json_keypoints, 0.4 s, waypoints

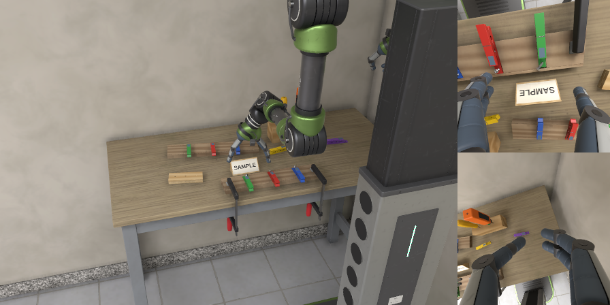R 508 -272 361, 50 -5 -87, -21 -98 -6, 25, tips 0 -22 145, 12 20 146, -12 21 146. L 435 271 88, 0 -1 -100, 23 97 -1, 126, tips 0 75 145, 12 -73 147, -12 -73 147. Base. Camera -956 724 1038, 82 -22 -53, -27 -96 -1
{"right": {"points": [448.0, -266.0, 464.9, 512.1, -250.2, 362.2, 502.9, -294.0, 359.5], "thumb": [0.0, -21.7, 145.3], "index": [11.5, 19.9, 146.0], "middle": [-11.5, 20.5, 146.3]}, "left": {"points": [435.2, 272.0, 207.7, 452.2, 342.1, 87.2, 418.5, 200.0, 88.3], "thumb": [0.0, 74.8, 145.4], "index": [11.5, -73.3, 146.7], "middle": [-11.5, -73.3, 146.6]}, "base": [0.0, 0.0, 0.000]}

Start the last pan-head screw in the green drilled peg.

{"right": {"points": [448.0, -265.8, 465.0, 512.1, -250.0, 362.3, 502.8, -293.9, 359.6], "thumb": [0.0, -21.7, 145.2], "index": [11.5, 19.3, 146.0], "middle": [-11.5, 20.1, 146.4]}, "left": {"points": [435.2, 272.0, 207.7, 448.7, 327.5, 87.3, 421.9, 214.6, 88.2], "thumb": [0.0, 55.2, 145.4], "index": [11.5, -53.9, 146.6], "middle": [-11.5, -53.9, 146.6]}}
